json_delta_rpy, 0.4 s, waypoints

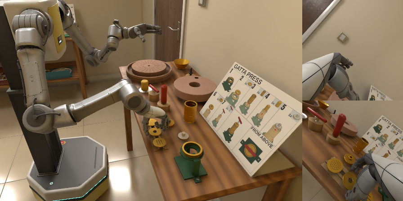R 553 -473 27, 0 0 -100, 96 29 0, 62, tips 12 11 134, 25 90 136, 7 90 135, -11 44 71. L 609 -22 328, 56 -82 -14, -82 -51 -28, 104, tips 9 10 133, 25 -112 135, 6 -113 135, -11 -113 131. Base. Camera 420 -1225 646, 13 84 -52, 99 -15 0

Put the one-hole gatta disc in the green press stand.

{"right": {"position": {"x": 0.2, "y": 0.4, "z": -5.9}, "rotation": {"roll": -0.1, "pitch": 0.0, "yaw": 0.0}, "grip": 0.40, "thumb": {"thumb_x": 1.9, "thumb_y": 18.3, "thumb_z": -1.9}, "index": {"index_x": -0.9, "index_y": -11.8, "index_z": -0.9}, "middle": {"middle_x": 0.0, "middle_y": -11.2, "middle_z": -2.0}, "ring": {"ring_x": 0.0, "ring_y": 0.0, "ring_z": -1.0}}, "left": {"position": {"x": -0.1, "y": -0.1, "z": 0.0}, "rotation": {"roll": 0.0, "pitch": -0.1, "yaw": 0.0}}}
